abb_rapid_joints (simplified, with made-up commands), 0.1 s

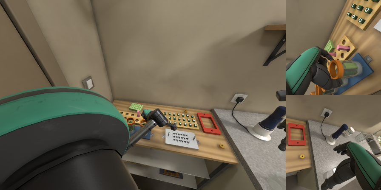R joints 83 36 -75 96 -126 81 -122, 561 -93 300, 0 0 -100, 100 0 0, 96, tips 15 -12 123, 21 106 124, 4 106 125, -13 107 122, -28 104 102. L joints -10 13 0 128 -31 -102 23, 322 374 116, -30 36 -88, -77 -64 0, 35, tips 15 -13 124, 15 -81 125, 6 -45 63, -10 -43 56, -22 -41 51. Torso joints 415. Base. Head 51 34. Camera 58 69 612, 52 64 -57, 78 -63 -1
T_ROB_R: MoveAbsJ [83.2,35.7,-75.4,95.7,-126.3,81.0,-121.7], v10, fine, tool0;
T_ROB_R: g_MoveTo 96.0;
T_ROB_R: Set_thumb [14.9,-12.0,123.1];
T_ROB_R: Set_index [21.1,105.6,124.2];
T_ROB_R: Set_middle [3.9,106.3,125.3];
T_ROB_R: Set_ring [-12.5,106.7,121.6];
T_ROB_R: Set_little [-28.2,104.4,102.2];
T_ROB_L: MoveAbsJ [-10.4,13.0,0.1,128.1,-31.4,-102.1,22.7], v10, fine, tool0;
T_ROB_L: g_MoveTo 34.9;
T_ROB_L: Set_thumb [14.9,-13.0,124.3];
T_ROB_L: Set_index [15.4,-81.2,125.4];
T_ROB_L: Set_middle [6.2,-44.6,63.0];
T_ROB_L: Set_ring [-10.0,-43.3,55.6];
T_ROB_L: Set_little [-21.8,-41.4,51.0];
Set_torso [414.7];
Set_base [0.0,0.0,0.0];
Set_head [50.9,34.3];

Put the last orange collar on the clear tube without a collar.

T_ROB_R: MoveAbsJ [83.3,35.6,-75.4,95.6,-126.2,81.1,-121.8], v20, fine, tool0;
T_ROB_L: MoveAbsJ [-10.2,13.1,0.1,128.2,-31.3,-102.4,22.6], v20, fine, tool0;
T_ROB_L: g_MoveTo 19.6;
T_ROB_L: Set_thumb [16.8,-27.0,123.3];
T_ROB_L: Set_index [16.3,-67.2,124.4];
T_ROB_L: Set_middle [6.2,-44.7,63.0];
T_ROB_L: Set_ring [-10.1,-43.6,55.4];
T_ROB_L: Set_little [-21.0,-40.6,51.7];
Set_base [0.0,0.2,0.0];
Set_head [50.8,34.4];
